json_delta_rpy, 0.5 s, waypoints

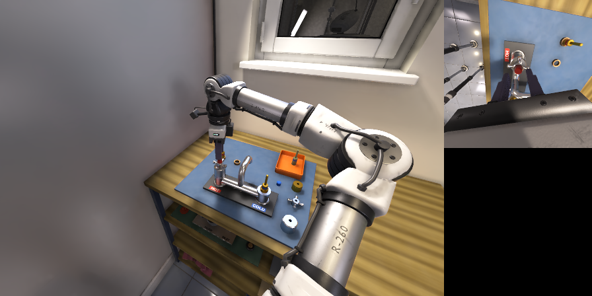R 711 147 173, 0 0 -100, 99 12 0, 34. Base. Camera 255 22 526, 79 20 -58, 25 -97 0

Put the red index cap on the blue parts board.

{"arm": {"position": {"x": 0.3, "y": -1.3, "z": -28.3}, "rotation": {"roll": 0.1, "pitch": -0.1, "yaw": 0.0}}, "base": {"forward": -0.1, "left": 0.0, "turn_left": 0.0}}
